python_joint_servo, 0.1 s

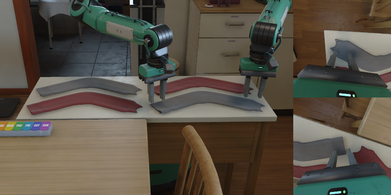R joints 50 2 -56 58 41 -90 16, 665 4 842, -1 1 -100, 46 -89 -2, 33. L joints 52 40 -65 74 64 -81 22, 657 331 847, 0 -1 -100, -13 -99 1, 36. Torso joints 752. Base. Camera 1650 -73 1377, -88 4 -48, 4 100 1
right.servo_j([0.876, 0.030, -0.979, 1.011, 0.722, -1.579, 0.276])
right.gripper.move(0.033)
left.servo_j([0.913, 0.703, -1.137, 1.291, 1.115, -1.407, 0.384])
left.gripper.move(0.036)
torso.move(0.752)
base.move(0.000, 0.000, 0.000)

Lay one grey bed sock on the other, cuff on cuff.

right.servo_j([0.890, 0.005, -0.979, 0.968, 0.721, -1.560, 0.258])
left.servo_j([0.919, 0.702, -1.134, 1.264, 1.115, -1.403, 0.360])
